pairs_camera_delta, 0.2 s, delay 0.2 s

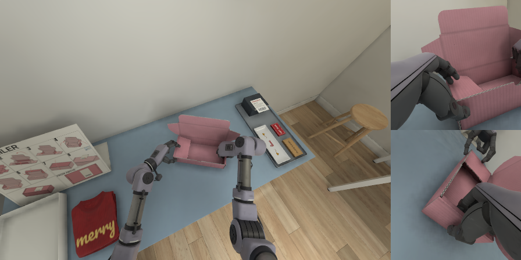R 153 144 799, 5 38 92, -99 -13 10, 4, tips 15 31 123, 21 50 124, 5 50 124, -12 43 54, -28 40 51. L -101 120 765, 59 14 79, -16 99 -6, 58, tips 16 -9 125, 24 -83 125, 5 -82 125, -11 -40 66, -27 -38 59. Base. Camera 795, 0 -50 -87

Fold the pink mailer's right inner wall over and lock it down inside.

R: position x=+2 y=+9 z=+0 rotation rx=-1.9 ry=+1.2 rz=+0.1 grip=-4 thumb thumb_x=+4 thumb_y=+33 thumb_z=-14 index index_x=-1 index_y=-16 index_z=-7 middle middle_x=+0 middle_y=-15 middle_z=-8 ring ring_x=+0 ring_y=+0 ring_z=+2 little little_x=+0 little_y=-1 little_z=+0 | L: position x=-13 y=+6 z=+0 rotation rx=+0.7 ry=+3.3 rz=+16.3 grip=-18 thumb thumb_x=-1 thumb_y=-4 thumb_z=-1 index index_x=+0 index_y=+0 index_z=+0 middle middle_x=+0 middle_y=+21 middle_z=-3 ring ring_x=+0 ring_y=+0 ring_z=+0 little little_x=+0 little_y=+0 little_z=+0 | base forward=+0 left=+0 turn_left=+0.0
